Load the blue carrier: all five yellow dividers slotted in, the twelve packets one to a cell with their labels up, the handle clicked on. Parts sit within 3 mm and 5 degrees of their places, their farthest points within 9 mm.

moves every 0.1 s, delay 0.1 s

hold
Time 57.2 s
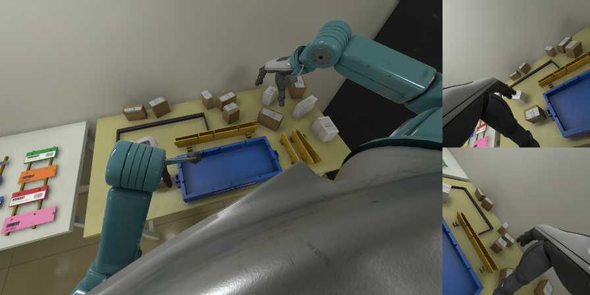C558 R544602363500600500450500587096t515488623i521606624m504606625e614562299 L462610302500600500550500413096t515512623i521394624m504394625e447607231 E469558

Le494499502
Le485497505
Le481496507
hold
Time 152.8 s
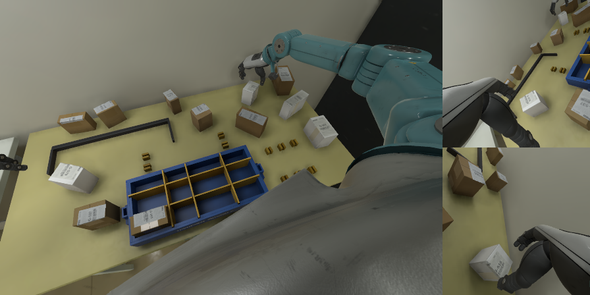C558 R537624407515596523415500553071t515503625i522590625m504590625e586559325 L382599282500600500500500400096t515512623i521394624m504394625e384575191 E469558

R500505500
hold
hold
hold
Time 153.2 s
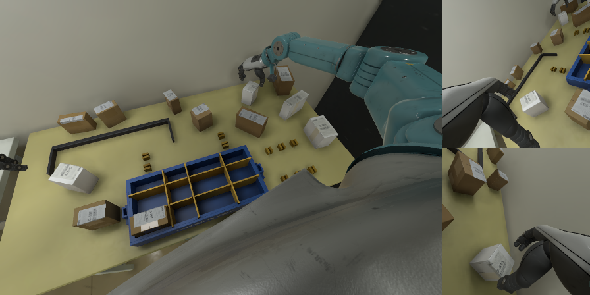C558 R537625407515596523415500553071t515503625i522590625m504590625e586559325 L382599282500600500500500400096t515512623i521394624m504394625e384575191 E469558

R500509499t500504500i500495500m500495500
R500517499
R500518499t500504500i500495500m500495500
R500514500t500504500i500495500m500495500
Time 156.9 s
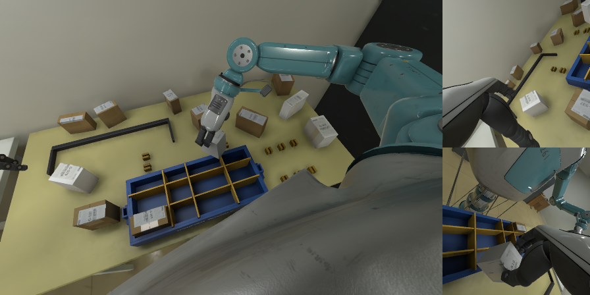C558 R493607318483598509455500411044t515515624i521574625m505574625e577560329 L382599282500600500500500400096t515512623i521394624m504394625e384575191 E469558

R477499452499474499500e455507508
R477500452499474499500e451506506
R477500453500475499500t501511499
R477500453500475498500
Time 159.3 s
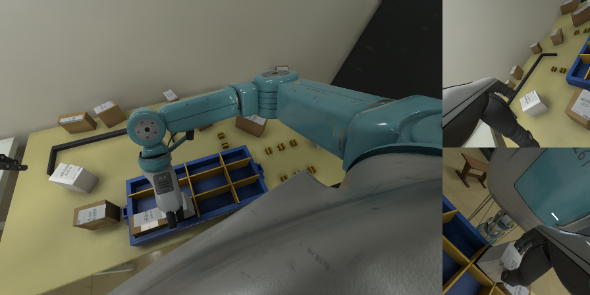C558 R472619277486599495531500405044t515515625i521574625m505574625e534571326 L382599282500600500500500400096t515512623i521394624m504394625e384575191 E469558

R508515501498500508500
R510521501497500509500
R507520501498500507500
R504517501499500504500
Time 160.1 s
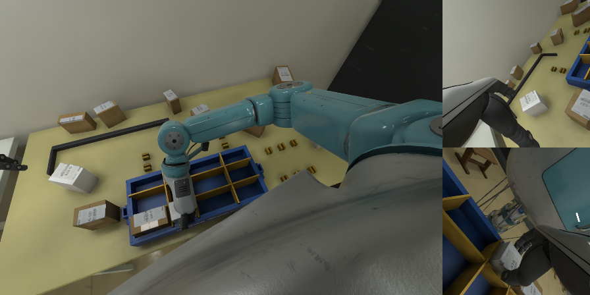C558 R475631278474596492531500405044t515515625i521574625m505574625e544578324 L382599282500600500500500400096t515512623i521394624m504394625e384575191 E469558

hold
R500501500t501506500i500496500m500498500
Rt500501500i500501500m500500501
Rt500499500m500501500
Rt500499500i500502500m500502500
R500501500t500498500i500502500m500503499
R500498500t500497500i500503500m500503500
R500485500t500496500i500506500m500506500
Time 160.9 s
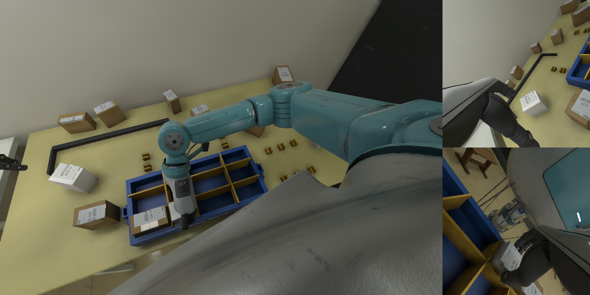C558 R475632278474596492531500405049t515512625i521576626m505577625e544578324 L382599282500600500500500400096t515512623i521394624m504394625e384575191 E469558

R500470500t500498500
R500466500t500501500
R500471500
R500483500
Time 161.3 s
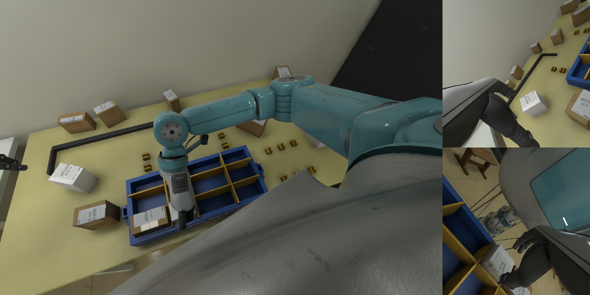C558 R475620278474596492531501405056t515510625i521582626m504582625e543573327 L382599282500600500500500400096t515512623i521394624m504394625e384575191 E469558

hold
hold
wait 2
B500501499
B499506493
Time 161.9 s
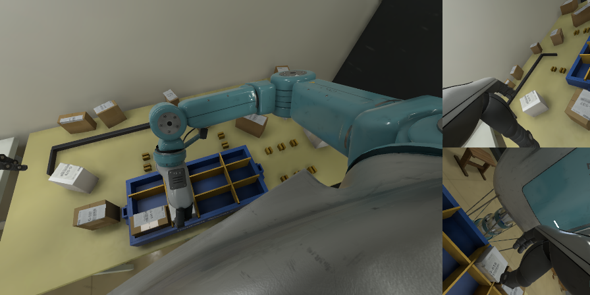C558 R475617278474596492531500405056t515511625i521582626m504582625e543572327 L382599282500600500500500400096t515512623i521394624m504394625e384575191 E469558

B498515482
B498525469
B498535457
B497543447
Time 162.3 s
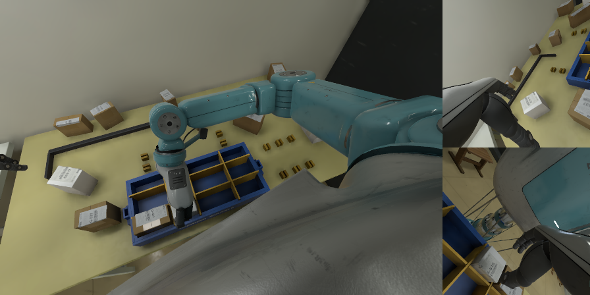C558 R475617278474596492531500405056t515511625i521582626m504582625e543572325 L382599282500600500500500400096t515512623i521394624m504394625e382575192 E469558

B497550438
B498555432
B498558428
B498559427
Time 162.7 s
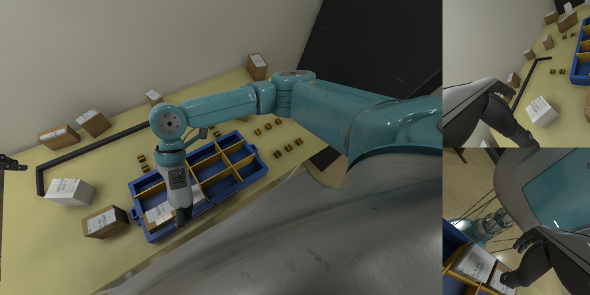C558 R475617278474596492531500405056t515511625i521582626m504582625e543572324 L382599282500600500500500400096t515512623i521394624m504394625e381575193 E469558

B498558427
B498556430
B497552436
B497545444
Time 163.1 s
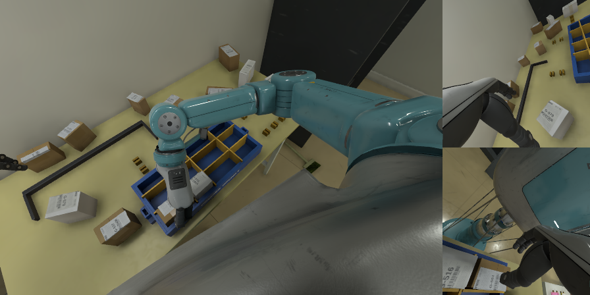C558 R475617278474596492531500405056t515511625i521582626m504582625e543572325 L382599282500600500500500400096t515512623i521394624m504394625e381575192 E469558

B498537453
B499529463
B499519475
B499509489
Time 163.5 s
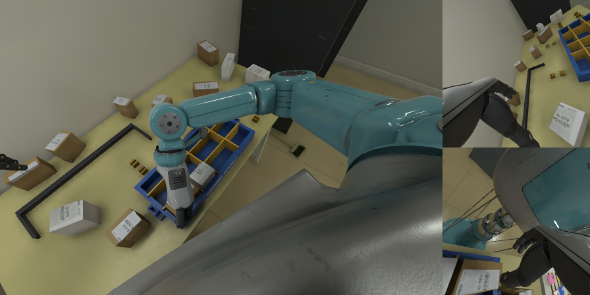C558 R475617278474596492531500405056t515511625i521582626m504582625e543572326 L382599282500600500500500400096t515512623i521394624m504394625e384575192 E469558

hold
hold
hold
hold
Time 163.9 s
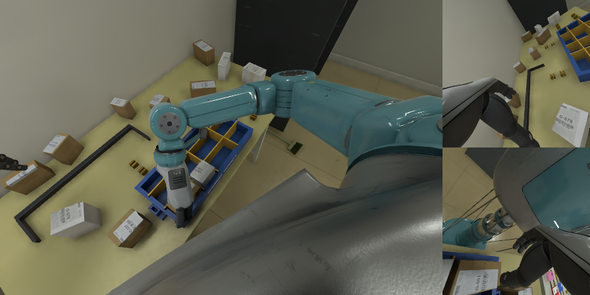C558 R475617278474596492531500405056t515511625i521582626m504582625e543572327 L382599282500600500500500400096t515512623i521394624m504394625e384575191 E469558

hold
hold
hold
E512498
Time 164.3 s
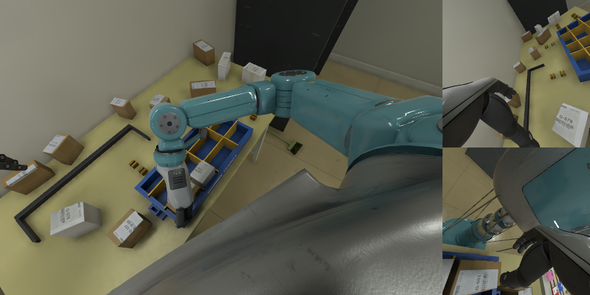C558 R475617278474596492531500405056t515511625i521582626m504582625e543572327 L382599282500600500500500400096t515512623i521394624m504394625e384575191 E469558

E539493
E572486
E596482
E602481
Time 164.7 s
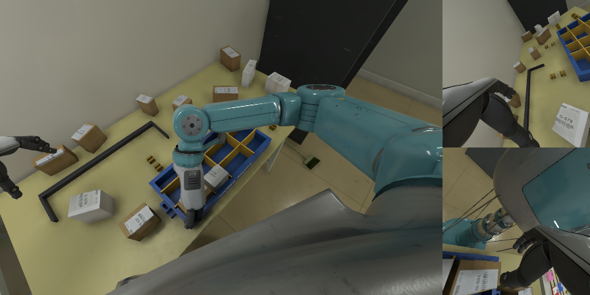C556 R488618282473596499507500400056t515511625i521582626m504582625e566573313 L398600309500600500475500403096t515512623i521394624m504394625e378576221 E483555

E587484
E555489
hold
hold
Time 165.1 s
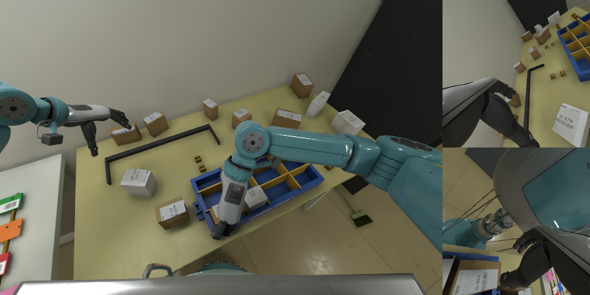C552 R504619283473596507477500403056t515511625i521582626m504582625e587574290 L426601335500600500447500415096t515512623i521394624m504394625e381578256 E500552

hold
hold
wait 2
R495500501499508498500t500497500i500503500m500503500
R490501502499517496500t500493500i500508500m500508500
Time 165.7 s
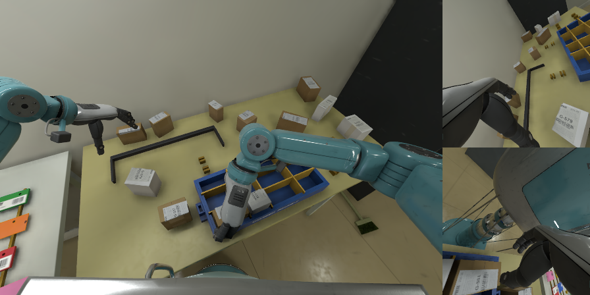C552 R504619283474596507475500403056t515511625i521582626m504582625e588575289 L427601336500600500446500416096t515512623i521394624m504394625e381578258 E501552

R487501503498523496500
R486501503498526495500
R485501503497527495500
R485501503496527496500
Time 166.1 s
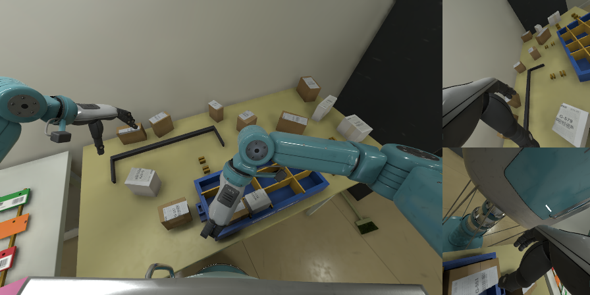C552 R499620285484598512443501418070t515505625i521590626m504590625e586576288 L427601336500600500446500416096t515512623i521394624m504394625e381578258 E501552

R485501504496527496500
R485501505496528496500
R485501504495528497500
R485501504494527498500
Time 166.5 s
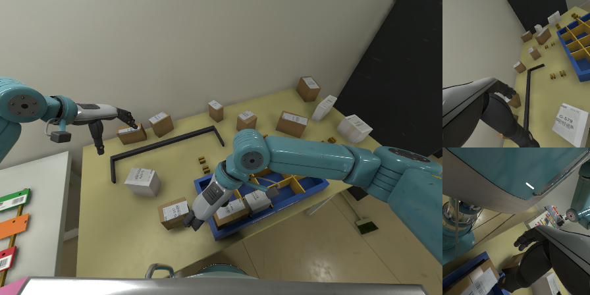C552 R493621287495599509415501448070t515504625i521590626m504590625e584578288 L427601336500600500446500416096t515512623i521394624m504394625e381578258 E501552

R485501504494527498500
R486501505494527498500
R486501505494527499500
R487501505494528500500
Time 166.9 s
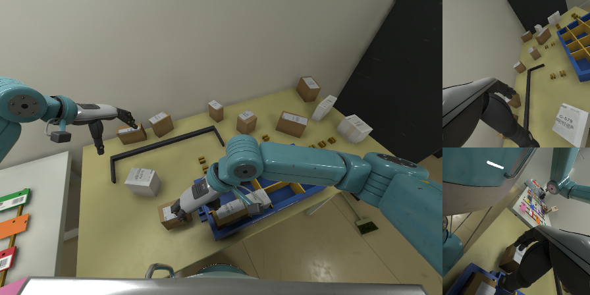C552 R487621288500600501401500485070t515504625i521590626m504590625e580582287 L427601336500600500446500416096t515512623i521394624m504394625e381578258 E501552

R487501504495528500500
R486501504494527501500
R486501505494527502500
R487501505494527502500
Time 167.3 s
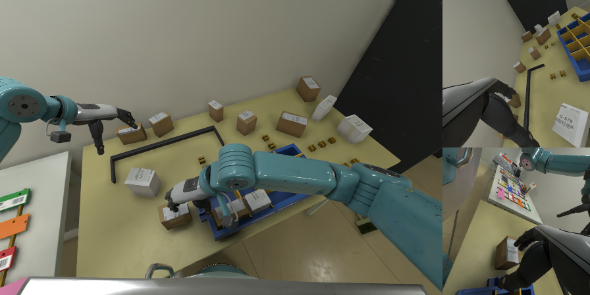C552 R481621290498600492403500526070t515504625i521590626m504590625e576588283 L427601336500600500446500416096t515512623i521394624m504394625e381578258 E501552

R487501504495527502500
R487502504495528503500
R487502504495528504500e484514488
R488502503496527504500
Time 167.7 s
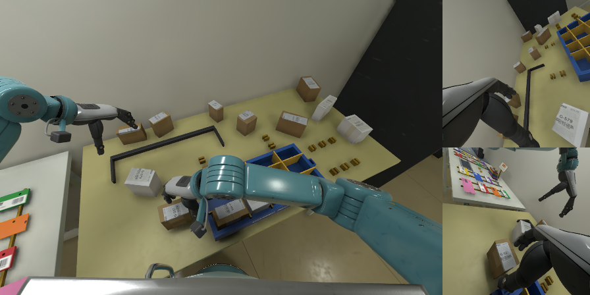C552 R475622292490599486422500563070t515504625i521590626m504590625e569595278 L427601336500600500446500416096t515512623i521394624m504394625e381578258 E501552

R488501503497527504500
R488501503497526505500
R490501503498522504500
R492502502498516503500
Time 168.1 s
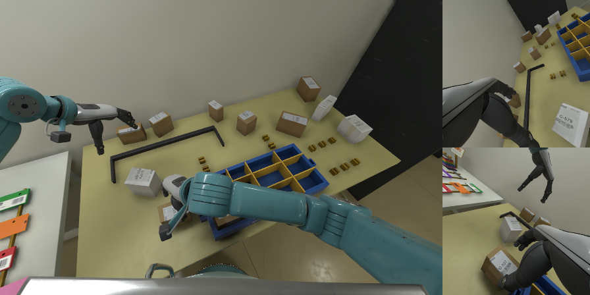C552 R469623294478597488452500588070t515504625i521590626m504590625e561601272 L427601336500600500446500416096t515512623i521394624m504394625e381578258 E501552

R496504501499509502500
R499506500
R500506500
R500504500
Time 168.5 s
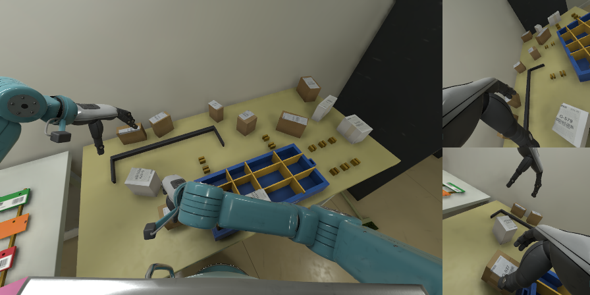C552 R468624294474596489462500593070t515504625i521590626m504590625e559602269 L427601336500600500446500416096t515512623i521394624m504394625e381578258 E501552

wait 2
R500500500
hold
R500502500t500501500i500498500m500497500
R500509500t500503500i500496500m500495500
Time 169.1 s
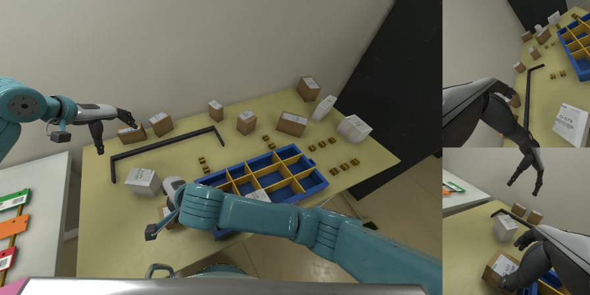C552 R468625294474596489462500593070t515504625i521590626m504590625e559602269 L427601336500600500446500416096t515512623i521394624m504394625e381578258 E501552

R499516500i500496500
R499517500t500503500i500496500m500495500
R500515500t500503500i500496500m500495500
R500510500t500503500i500495500m500495500
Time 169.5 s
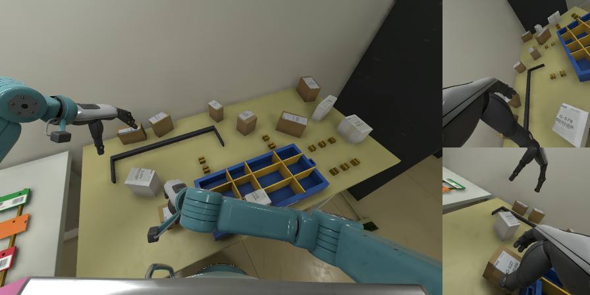C552 R467631294474596489462500593062t515507625i521585626m504584625e560604267 L427601336500600500446500416096t515512623i521394624m504394625e381578258 E501552

R500505500t500503500i500495500m500495500
R500502500t500503500i500495500m500495500
Rt500504500i500495500m500495500
Ri500495500m500495500
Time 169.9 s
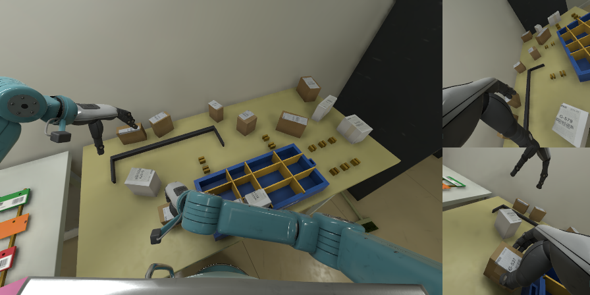C552 R467633294474596489462500593053t515511625i521579626m505578625e560604266 L427601336500600500446500416096t515512623i521394624m504394625e381578258 E501552

Rt500504500i500495500m500498500
Rt500504500i500494500m500501500
Rt500500499i500499500m500499500
Rt500504499i500497499m500498499
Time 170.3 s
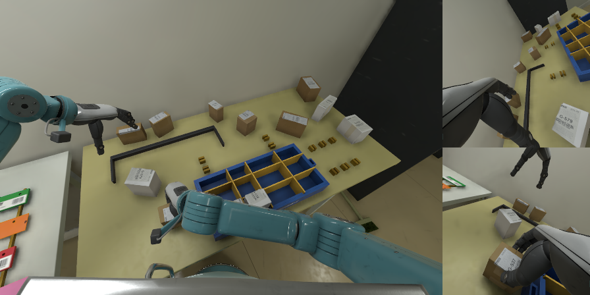C552 R467633294474596489462500593047t515513625i521574626m505576625e560604266 L427601336500600500446500416096t515512623i521394624m504394625e381578258 E501552

R500498500t501508499i500495499m500496499
R500488500t501511499i500493499m500496499e498496507
R501476501e497493511
R505464502t501511499i499492499m500495500
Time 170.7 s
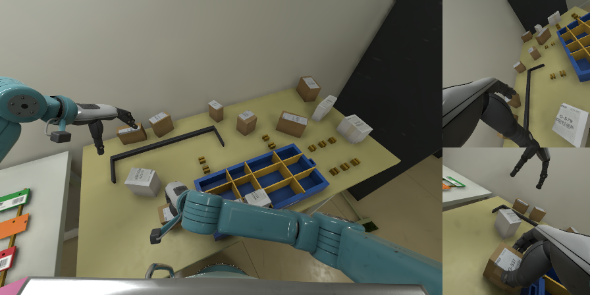C552 R468630294474596490462500593045t515514624i522574625m505574625e560603269 L427601336500600500446500416096t515512623i521394624m504394625e381578258 E501552

R511456503
R522457505m500496499
R533464508t501512499
R542476510
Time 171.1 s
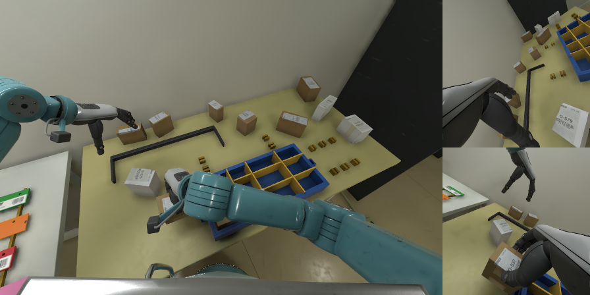C552 R475613296474596490462500593044t515514624i521573626m504573625e564599274 L427601336500600500446500416096t515512623i521394624m504394625e381578258 E501552

R548486512e542492503
R550494513e549492498
R551498513
R551500512
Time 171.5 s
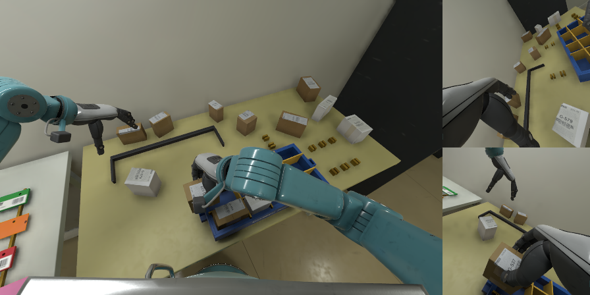C552 R495607301474596490462500593044t515514624i521573626m504573625e584596272 L427601336500600500446500416096t515512623i521394624m504394625e381578258 E501552

R551500513
R551500513
R551499513
R551499513
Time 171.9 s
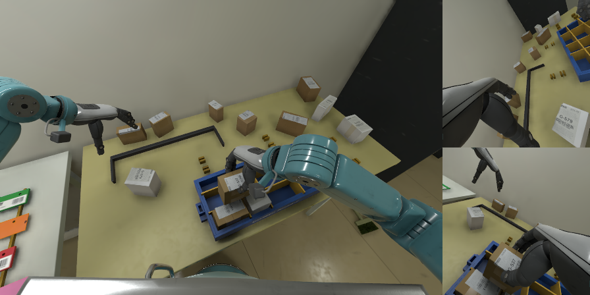C552 R517607306474596490462500593044t515514624i521573626m504573625e605590263 L427601336500600500446500416096t515512623i521394624m504394625e381578258 E501552

R551500512
R551500512
R551499513
R551499513
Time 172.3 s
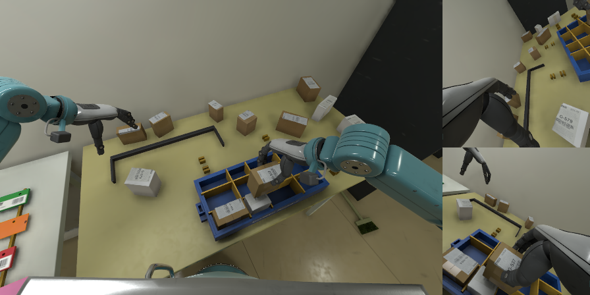C552 R540607310474596489462500593044t515514624i521573626m504573625e622578252 L427601336500600500446500416096t515512623i521394624m504394625e381578258 E501552

R551499513e527465477
R551499513e523465479
R551499513
R550501512
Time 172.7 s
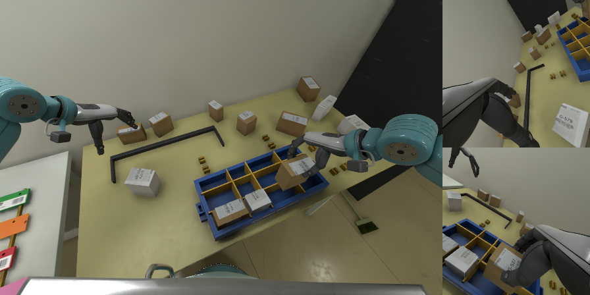C552 R562606316474596489462500593044t515514624i521573626m504573625e632564242 L427601336500600500446500416096t515512623i521394624m504394625e381578258 E501552

R547504512
R533513508500500499500
R518519504
R507517501
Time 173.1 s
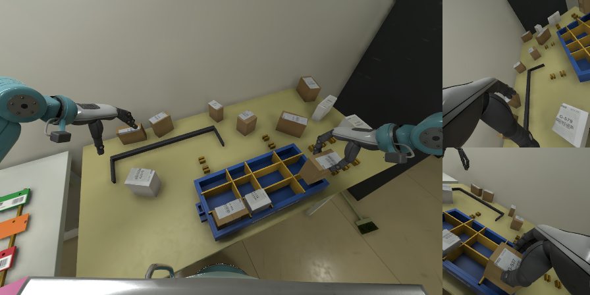C552 R579610319475596489462500593044t515514624i521573626m504573625e633559238 L427601336500600500446500416096t515512623i521394624m504394625e381578258 E501552

R502510500
R499506500t500511498
R499504500
hold
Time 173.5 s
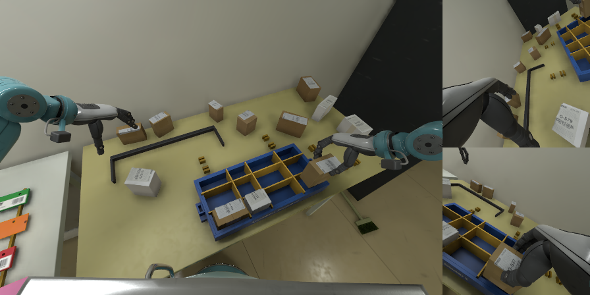C552 R580615320475596490462500593044t515514624i521573626m504573625e633561238 L427601336500600500446500416096t515512623i521394624m504394625e381578258 E501552

hold
hold
R499505501500500501500
R499510502501499502500
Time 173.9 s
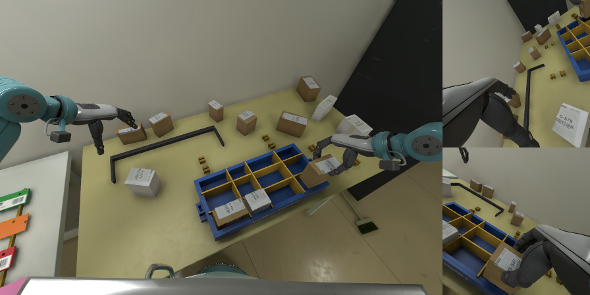C552 R580615320475596490462500593044t515514624i521573626m504573625e633561238 L427601336500600500446500416096t515512623i521394624m504394625e381578258 E501552

R500509501
R500505501
R496503501
R493503502
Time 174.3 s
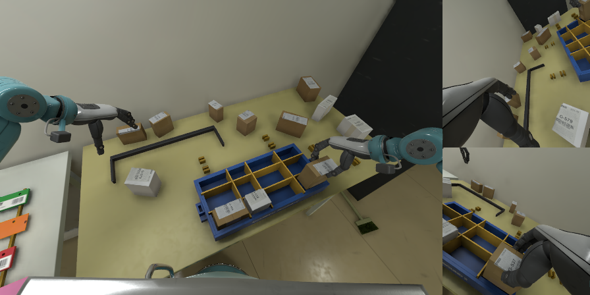C552 R579619320473596490461499592044t515514624i521573626m504573625e632563239 L427601336500600500446500416096t515512623i521394624m504394625e381578258 E501552

R495505502
R499509501
R502514499
R503518499
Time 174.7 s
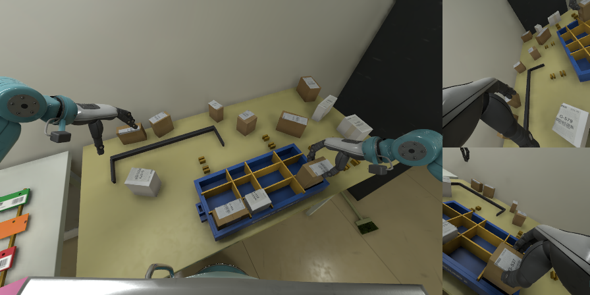C552 R578622321473596490461499592044t515514624i521573626m504573625e631566239 L427601336500600500446500416096t515512623i521394624m504394625e381578258 E501552

R502518500
R501516500
R500513499
R500510500
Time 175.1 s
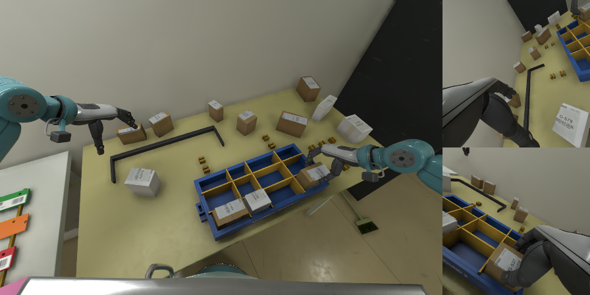C552 R579629321473596490461499592044t515514624i521573626m504573625e630569239 L427601336500600500446500416096t515512623i521394624m504394625e381578258 E501552

hold
R500501500
hold
hold
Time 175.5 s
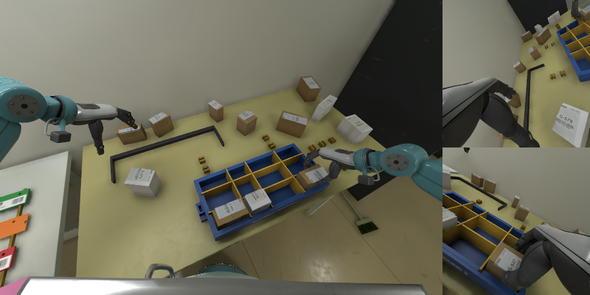C552 R579631321473596490461499592044t515514624i521573626m504573625e630570239 L427601336500600500446500416096t515512623i521394624m504394625e381578258 E501552

R500501500t500506500i500496500m500498500 L494507512498494497500t500495501i500505501m500506500
Rt499500500i500499500m500499500 L488514524497487493500t500489501i500511501m500511500
Rt500499500i500501500m500501500 L484519533496482490500t500489501i500512501m500512500
Rt500499500i500502500m500502500 L481521537496480489500t500488500i500512500m500512500
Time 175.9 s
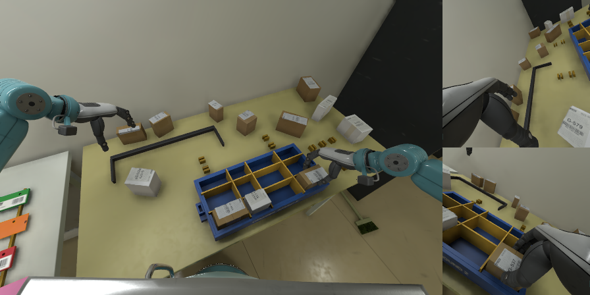C552 R579631321473596490461499592046t515512624i521574626m504574625e630570239 L424606345510599497461501408083t515502624i521405626m504404625e385580261 E501552

Rt500499500i500503500m500503500 L480523539497479489500t500491500i500507500m500507500
R500498500t500498500i500503500m500503500 L480523539498478488500t500489501i500506501
R500486500t500496500i500508500m500507500 L479523539499478488500t500498500i500501500m500502500
R500471501t500497500i500506500 L479523538500478488500t500498500m500501500
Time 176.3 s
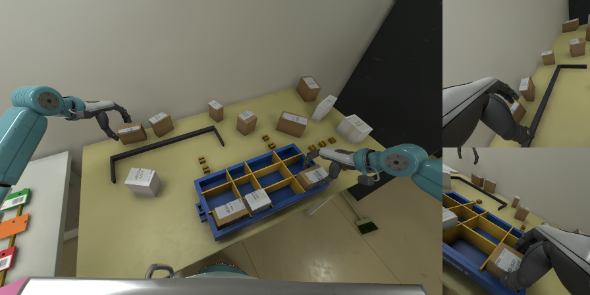C552 R579629321473596490461499592053t515510624i521578626m504578625e630569239 L416615362528596498492500400065t515492625i521413626m504411625e393584269 E501552

R502460504499499501500t501500500 L480523537501478488500t501484498i500510499m500506499
R503455508498498502500t501502501 L482522536502479489500t499500500i500500499m500502500
R505455515498496503500 L484518530502483491500t500496500i500503500m500503500
R508460519497495504500t500502500 L488514522502487494500t499507500i500497500
